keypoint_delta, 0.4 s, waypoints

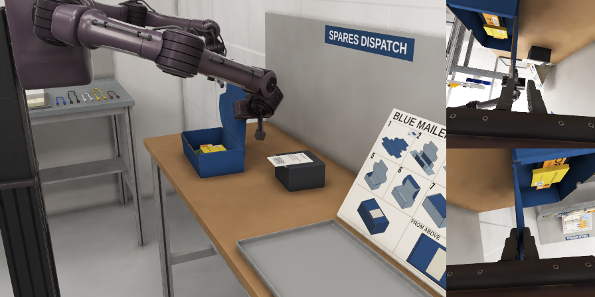R 46 426 1467, -30 46 83, -95 -9 -30, 7. L -3 377 1718, 21 47 -86, 95 9 29, 20. Base. Camera 1447, -1 34 94, 100 3 0

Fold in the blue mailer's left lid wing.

R501500500494500498507501502 L507551498520502505478498493 B500500500
